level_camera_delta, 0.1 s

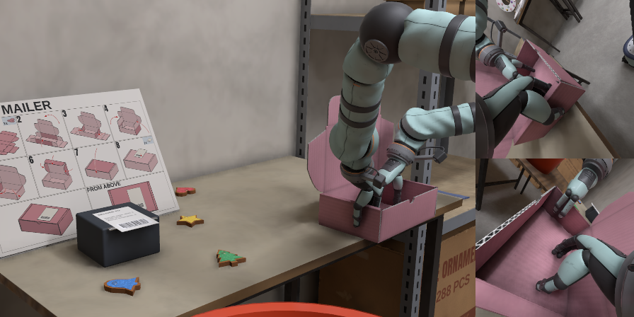R 338 457 1348, -1 100 0, -82 0 -57, 58, tips 12 3 105, 18 73 105, 3 75 105. L 255 441 1214, -23 97 3, -68 -14 -72, 3, tips 13 -31 102, 22 -46 103, 4 -47 102. Base. Camera 471, 0 25 97, 100 -1 0

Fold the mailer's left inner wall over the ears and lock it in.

R501511500500500499481t501514500i500494500m500496500 L500513500489498509497t504473487i495513494m500505498 B500500500
